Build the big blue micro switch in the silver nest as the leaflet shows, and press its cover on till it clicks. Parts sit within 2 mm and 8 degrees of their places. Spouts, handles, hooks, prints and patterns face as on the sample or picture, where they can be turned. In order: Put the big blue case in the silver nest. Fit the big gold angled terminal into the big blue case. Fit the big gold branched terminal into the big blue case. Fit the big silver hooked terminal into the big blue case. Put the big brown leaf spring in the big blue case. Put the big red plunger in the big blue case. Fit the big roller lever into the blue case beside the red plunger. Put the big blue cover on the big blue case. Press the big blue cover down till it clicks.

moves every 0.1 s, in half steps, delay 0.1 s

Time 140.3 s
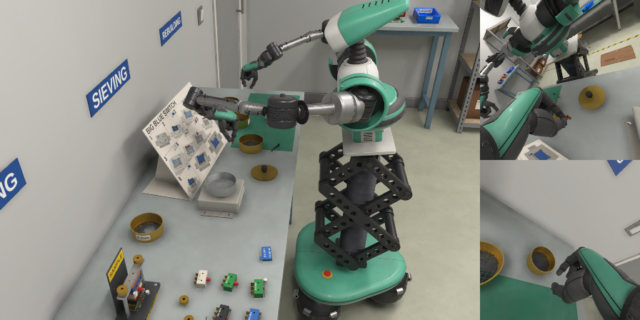C533 R504708732492599512410487543007t515532624i516563625m506544574r490540566l479539559e602656763 L486703604512599505408512463000t515459624i516448626m506455563r490458556l478459551e527654553

L505530589500524500500
L503534558
L501524527
hold
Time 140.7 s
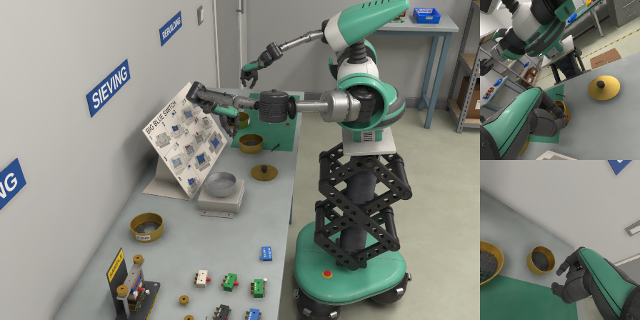C533 R504708732492599512410487543007t515532624i516563625m506544574r490540566l479539559e602656763 L486709621512599503404513476000t515459624i516448626m506455563r490458556l478459551e522658570

hold
hold
hold
hold
B499498499
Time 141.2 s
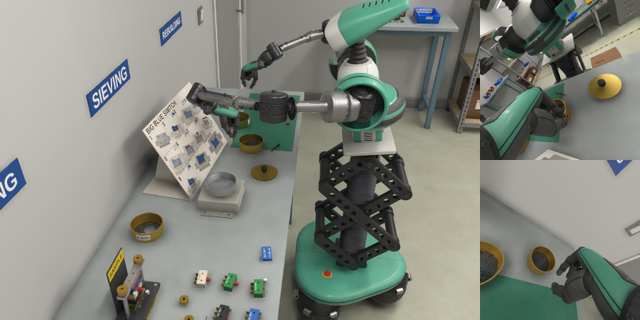C533 R504708732492599512410487543007t515532624i516563625m506544574r490540566l479539559e602656763 L486709621512599503404512476000t515459624i516448626m506455563r490458556l478459551e522658570

B498494496
B495487493
B491479489
B488471485
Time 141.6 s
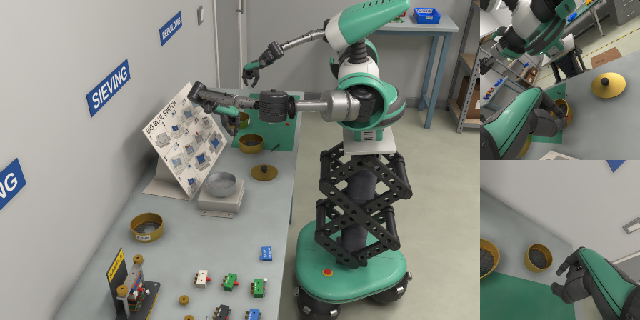C533 R507708736492599513411487544007t515532624i516563625m506544574r490540566l479539559e605656765 L487710625512599503403513477000t515459624i516448626m506455563r490458556l478459551e522658573

B486466480
B484461478
B482457476
B480454474
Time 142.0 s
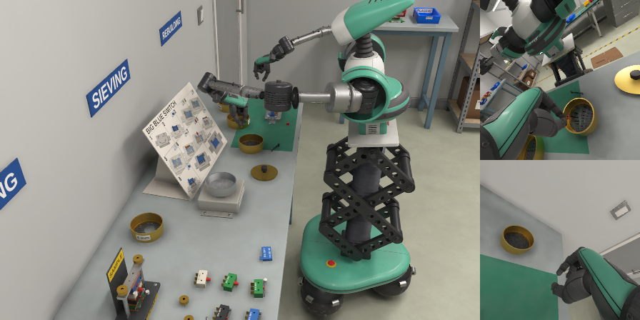C533 R522708756493599513414487549007t515532624i516563625m506544574r490540566l479539559e620656778 L496710647512599502402512483000t515459624i516448626m506455563r490458556l478459551e527658591

B479452472
B479451472
B479451472
B479452473
